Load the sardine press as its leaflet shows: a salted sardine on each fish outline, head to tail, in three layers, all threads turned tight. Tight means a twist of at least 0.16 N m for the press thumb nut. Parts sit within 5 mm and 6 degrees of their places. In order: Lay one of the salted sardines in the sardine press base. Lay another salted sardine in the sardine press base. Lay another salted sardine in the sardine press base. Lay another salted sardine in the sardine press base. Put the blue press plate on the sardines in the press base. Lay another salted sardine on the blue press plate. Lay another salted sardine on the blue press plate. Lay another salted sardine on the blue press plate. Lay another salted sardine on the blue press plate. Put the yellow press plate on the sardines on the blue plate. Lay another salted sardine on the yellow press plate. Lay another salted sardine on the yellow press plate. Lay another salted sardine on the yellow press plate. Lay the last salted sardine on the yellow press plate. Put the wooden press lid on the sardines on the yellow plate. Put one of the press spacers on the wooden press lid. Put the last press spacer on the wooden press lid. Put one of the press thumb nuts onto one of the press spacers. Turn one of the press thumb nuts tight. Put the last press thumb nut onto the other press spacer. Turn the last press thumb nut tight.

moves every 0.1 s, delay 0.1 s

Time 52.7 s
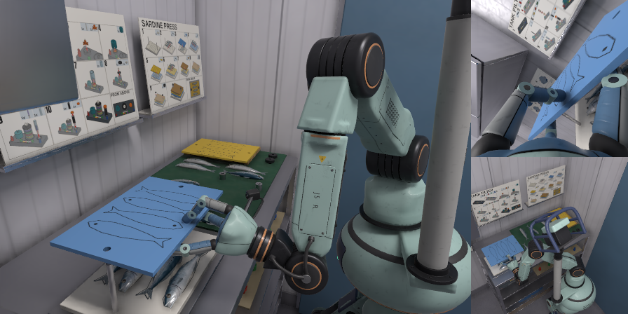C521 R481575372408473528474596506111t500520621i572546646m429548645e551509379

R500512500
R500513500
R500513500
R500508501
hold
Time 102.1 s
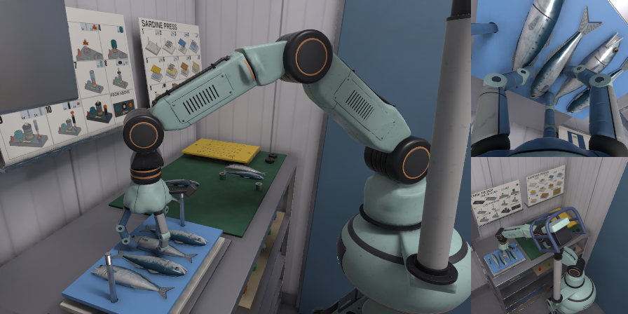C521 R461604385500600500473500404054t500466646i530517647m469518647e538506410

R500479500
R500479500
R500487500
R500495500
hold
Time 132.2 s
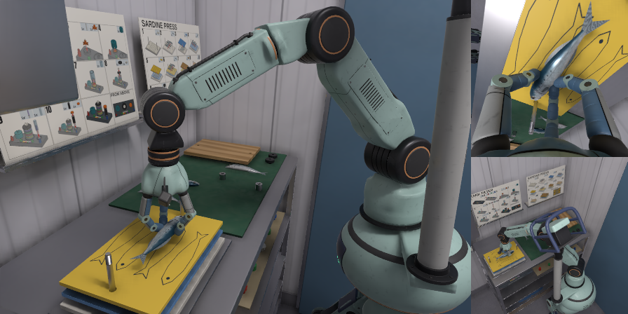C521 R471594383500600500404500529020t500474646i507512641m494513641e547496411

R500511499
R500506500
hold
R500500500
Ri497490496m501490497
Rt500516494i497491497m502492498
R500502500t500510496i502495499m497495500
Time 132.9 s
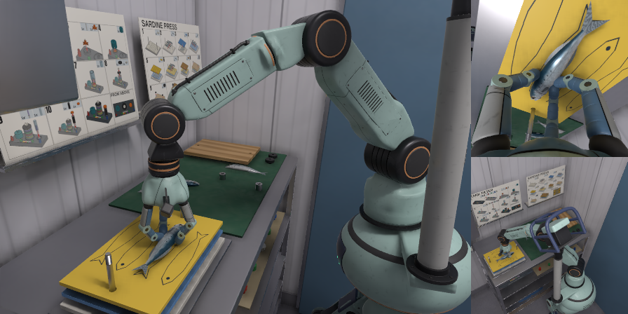C521 R471598382500600500404500527020t500474646i507512641m494513641e545498410

R500503500t500500499i513501503m487501504
Rt500493500i520505505m479505505
Rt500492500i521506505m478506505
Rt500492501i516504503m481506504
R500497500t500497501i507502501m491501502
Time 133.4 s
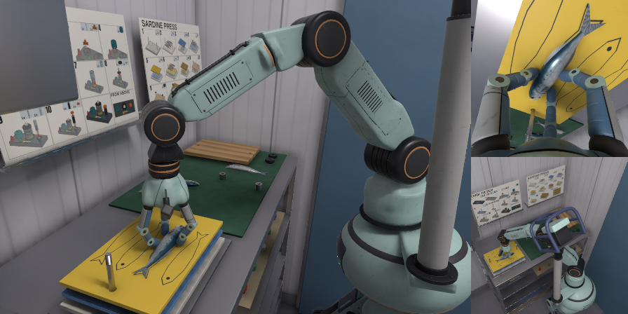C521 R471599382500600500404500527042t500469646i523516646m477516645e545498410

R500484501i502500500m498499500
R498472504500502500500t500501500
R489471522500511500500
R480477541500520500500
R478486549500530499500
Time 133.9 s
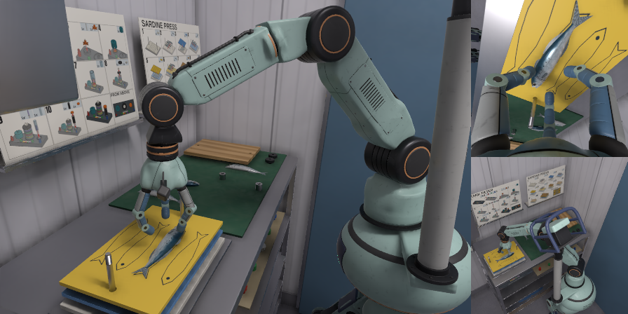C521 R469590386499600500406499533053t500466647i530517647m470517647e547496412

R482494549500538499500
R486499549500542500500
R490501549500541500500
R493505554500536500500
R495508560500531500500
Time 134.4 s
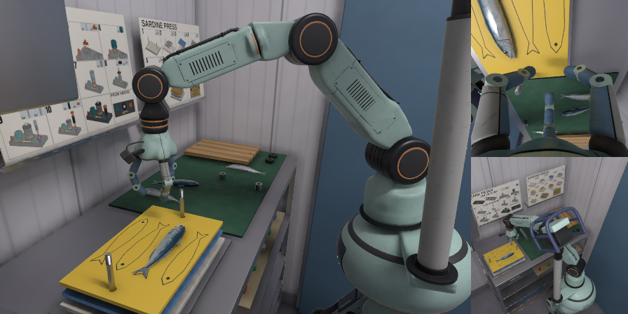C521 R460586413500600499448501586053t500466647i530517647m470517647e543498423

R498511563501524500500
R501513564501519500500
R503515563501515500500
R503516562501512500500
R504517562501509500500
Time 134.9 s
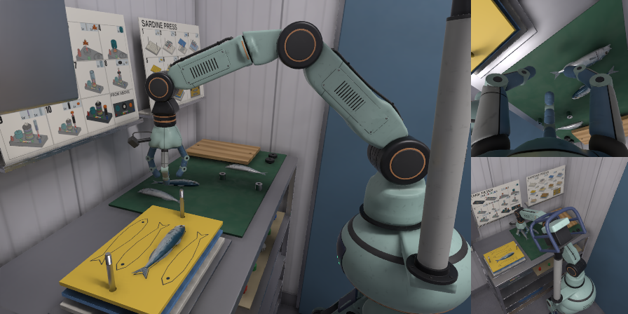C521 R459592447501600499490501600053t500466647i530517647m470517647e541501437

R505517561501507500500
R505517556501506501500
R505516551500505501500
R504512541500504500500
R503509529501503500500
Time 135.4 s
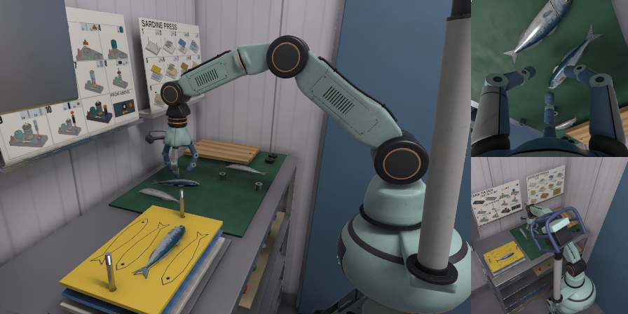C521 R461601478500600499504501600053t500466647i530517647m470517647e539509451

R501505514
hold
R500500500
R500500500
R500502500
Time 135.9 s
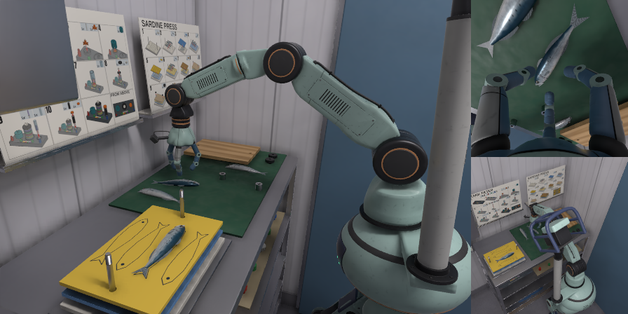C521 R462604486500600500507500600053t500466647i530517647m470517647e538511455

R498513500500499500500
R497523499
R498524499
R499519500
R500513500
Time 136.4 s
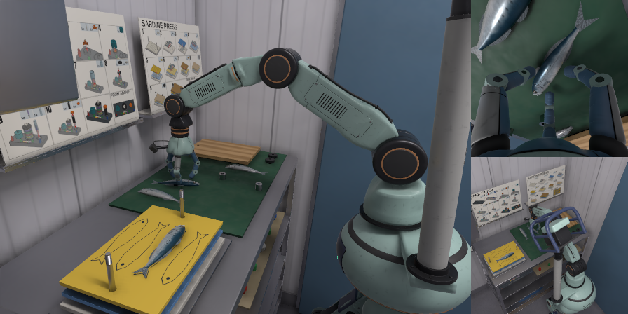C521 R461613486500600500506500600053t500466647i530517647m470517647e536515456

R500509500
R500505500
hold
Ri499500500
hold
Rt500507500i495497500m505497500
R501502500t500513500i489494500m510494500
hold
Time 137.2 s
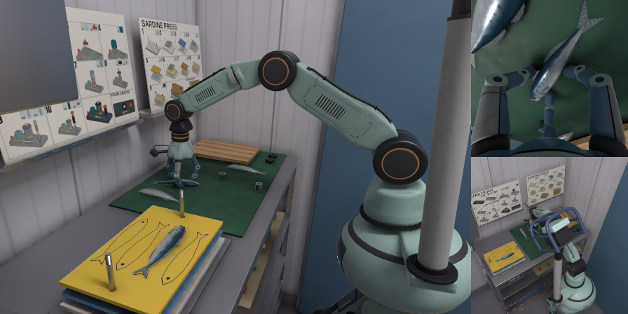C521 R461616486500600500506500600052t500467647i529517647m470517647e535517456

Rt500504499i495497500m504497500
Rt500503499i498498500m502498499
Rt500513495i490493495m513492494
Rt500522491i480488489m523486489
Rt500528487i474484483m529482483
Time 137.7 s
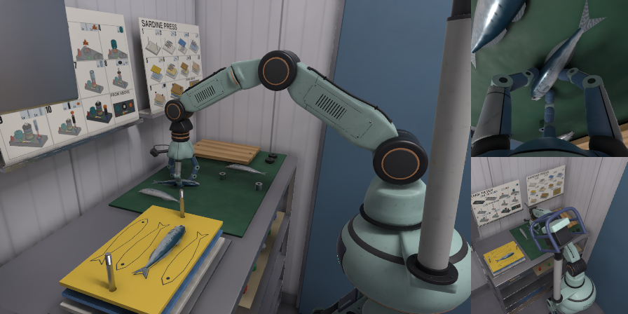C521 R461616486500600500506500600035t500473647i518512646m477515646e535516456

Ri478485485m523483486
Rm515485490
Rt500524489i488485490m510486492
Rt500523489i490486491m508487493
Rt500522490i490486492m507487494
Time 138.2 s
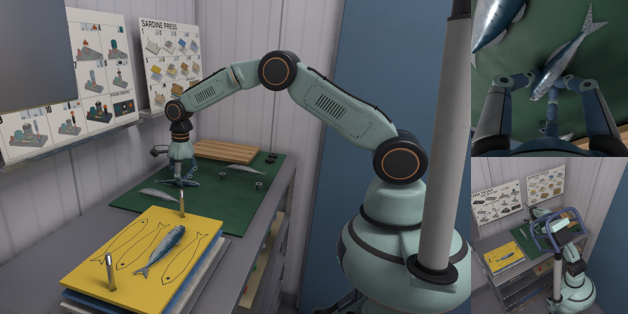C521 R461616486500600500506500600020t500475647i507512642m493513641e535517456

Ri491487492m506488494
Rt500521491i492487493m506488495
Rt500520491i493487493m505488495
Rt500520492
R500500501t500519492i494488494m504489496
R500488500
R499474495500498500500m503489496
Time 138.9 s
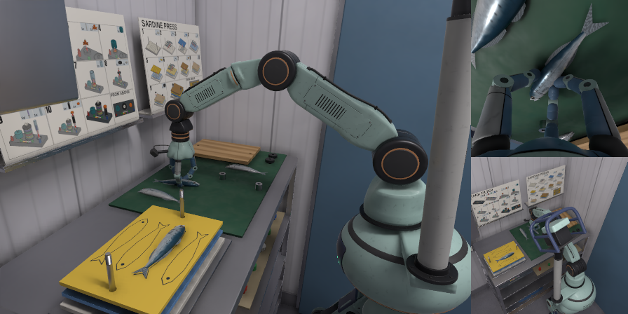C521 R461615486500600500506500600020t500475647i507512642m492513641e535517456

R496468476500489500500t500514495i500492498m497493499
R493469456500481500500i501492498
R491471445500477500500
R490471442500476500500m498493500
R490473441500476499500t500515494i499491498m499492499
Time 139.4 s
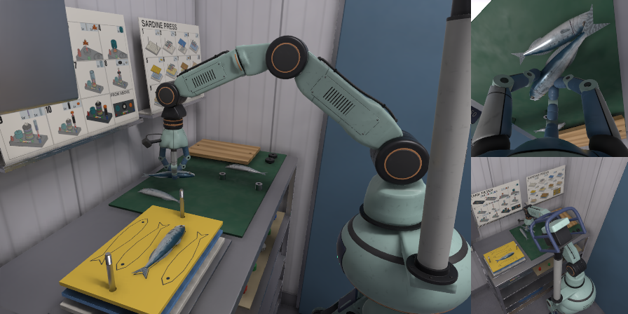C521 R458599467500600500477500597021t500475647i507513642m492513641e538508448

R491476441500476499500t500517493i497489496m501490498
R490478438500476500500t500518493i496489496m502490497
R491481440499477500500t500519492i495488495m504489496
R491484439499476500500
R490488438499476500500t500516494i498490497m500491498
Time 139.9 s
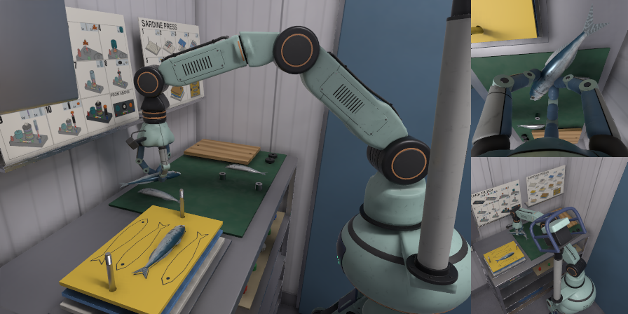C521 R453587434500600500437500578021t500475647i507513642m492513641e538504433

R490495436499476500500t500514494i500491498m498492499
R491502437500477500500t500513495i501492499m497493500
R492509444500479500500t500514495m498493500
R492515450499481500500t500513495i502492499m497493500
R494516463499486500500i501491498m498493499
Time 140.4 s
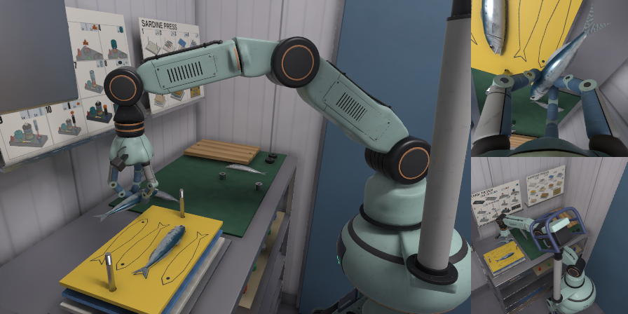C521 R449587401500600501410500544021t500475647i507513642m492513642e534510417

R496514473500490500500t500514495i500491498m498492499
R498508486500495501500m499492499
R500503496
hold
hold
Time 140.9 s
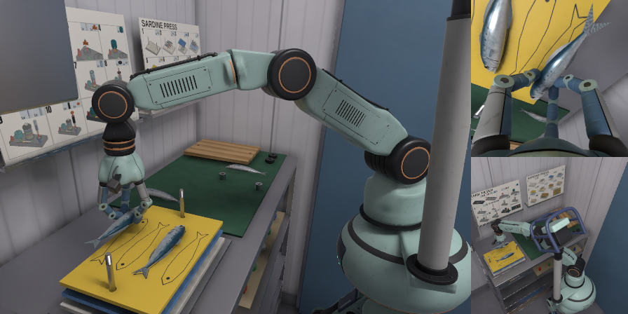C521 R447592391500600500405500532021t500475647i507513642m492513642e531515411

hold
Ri501492498m498493499
R500504499500498500500
R501511498500494500500
R501515498500494500500
R500513499500497500500
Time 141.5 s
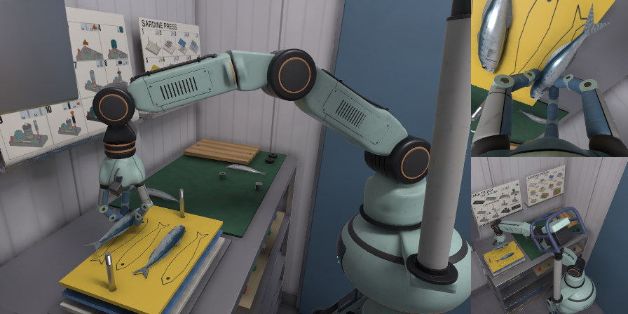C521 R448594390500600500404500528021t500475647i507513642m492513642e531515411

R500509500
R500504500i500491498m499492499
hold
hold
R500502500i499493498m499494499
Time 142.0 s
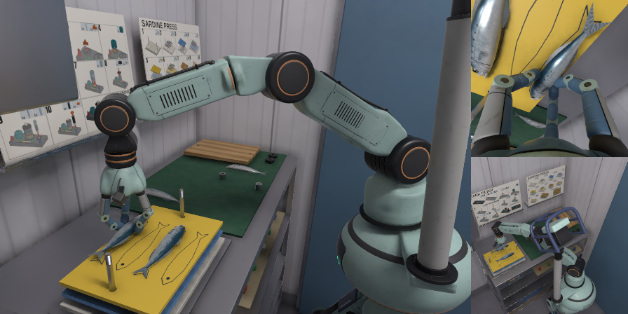C521 R448598390500600500403500526021t500475647i507513642m492513642e530517411

R500503500t500509496i504496500m495496501
R500502500t500499498i513501503m487501503
Rt500492500i520505505m481504505
Rt500491500i521505504m480505504
R500497500t500492500i516504502m484504503
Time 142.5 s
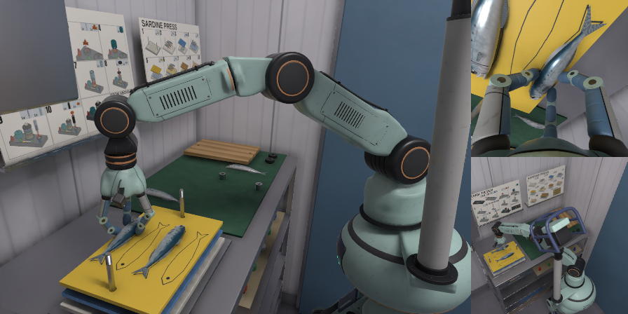C521 R448599390500600500403500526038t500471646i520515646m479515645e530517411

R500485500t500497500i507501501m493501501
R500473503500497500500i502499500m499499500
R500473518500486500500t500501500i499499500
R498481535500474500500
R497490546500468499500
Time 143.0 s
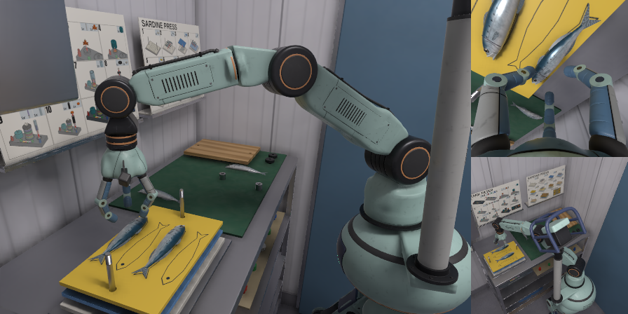C521 R447589395499600500401499511053t500466647i530517647m470517646e532514413

R497496551500467499500
R497503554500468500500
R497508556501469500500
R498513556501470500500
R498517556501470500500
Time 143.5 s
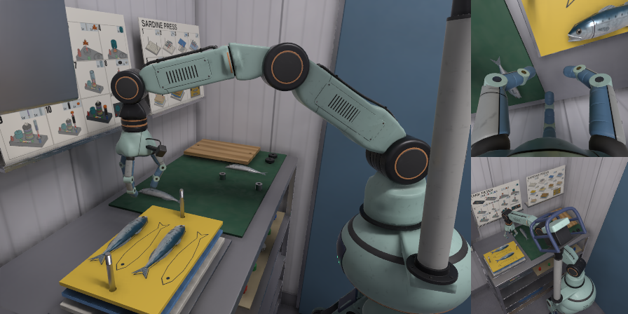C521 R445590424500600500412500453052t500466646i530517647m470517646e532512426

R498520555501471500500
R498521553501472500500
R499520549500473500500
R499518544500476501500
R499515535501481501500
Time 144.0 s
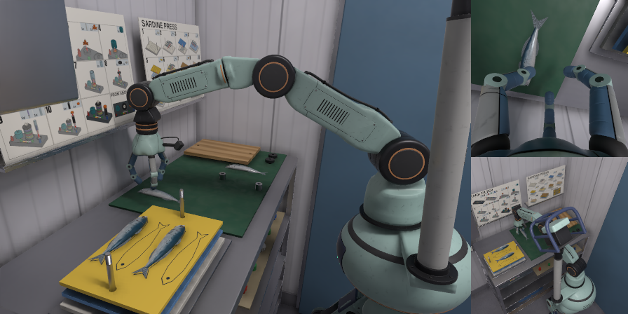C521 R444600453501600499448500415052t500466646i530517647m470517646e529519439

R499511525501486500500
R500506513501492500500
R500502504
hold
hold
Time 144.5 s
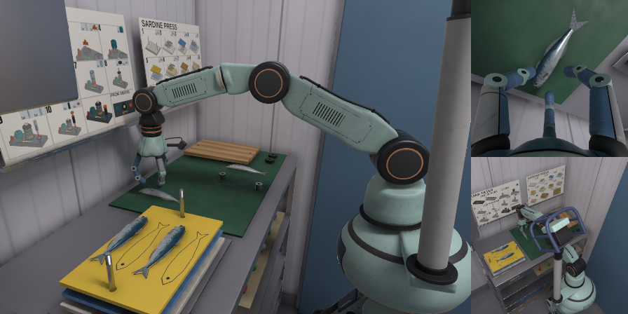C521 R444605462500600500464500407052t500466646i530517647m470517646e528523445

hold
R499512501500501500500
R499523501
R500524501
R500519500
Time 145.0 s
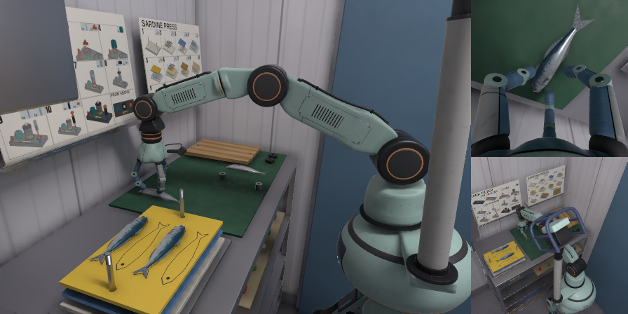C521 R444611462500600500463500407052t500466646i530517647m470517646e527525445

R500513500
R500509500
R500504500
R500502500
hold
hold
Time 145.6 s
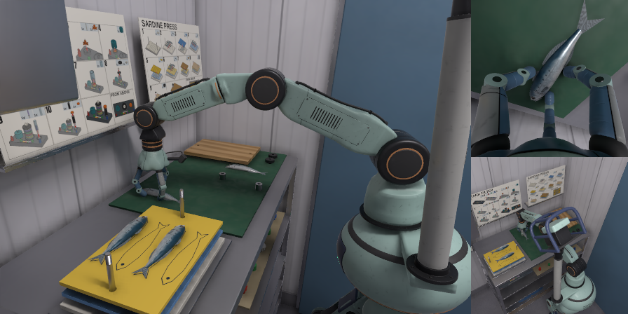C521 R444616462500600500463500407052t500466646i529517646m470517646e526527445

Rt500512500i490494500m510494500
hold
Rt500511500i490494500m510494500
R499503501t500503498i494497497m505496497
Rt500512494i489494494m516488492
Rt500520489i480488488m525482484
